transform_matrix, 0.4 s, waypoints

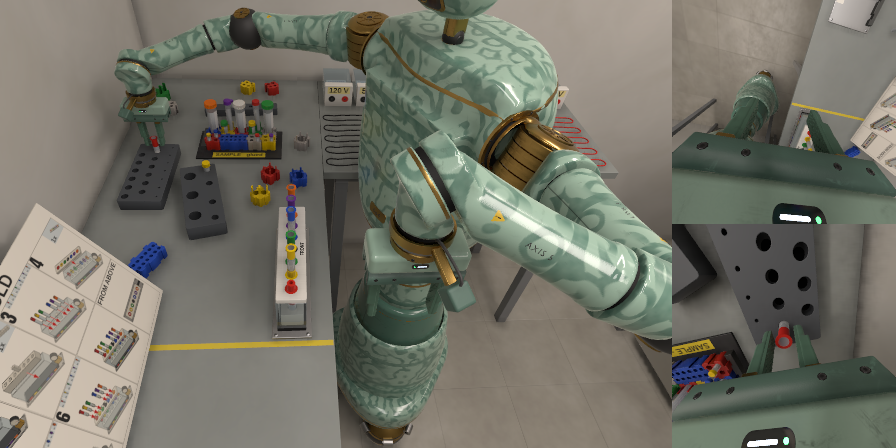R 513 -549 64, 0 1 -100, 90 -44 0, 28. L 362 332 328, -1 0 -100, 90 -43 -1, 68. Base. Camera 619 559 805, -38 -59 -72, -87 50 5
right matrix: 0.444 0.896 0.000 0.513 0.896 -0.444 0.006 -0.549 0.005 -0.003 -1.000 0.064; gripper: 0.028
left matrix: 0.435 0.901 -0.008 0.362 0.901 -0.435 0.002 0.332 -0.001 -0.008 -1.000 0.328; gripper: 0.068
base: 0.000 0.000 0.000

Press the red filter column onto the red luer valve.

right matrix: 0.444 0.896 0.000 0.513 0.896 -0.444 0.006 -0.549 0.005 -0.003 -1.000 0.069; gripper: 0.000
left matrix: 0.435 0.901 -0.008 0.362 0.901 -0.435 0.003 0.332 -0.001 -0.008 -1.000 0.328
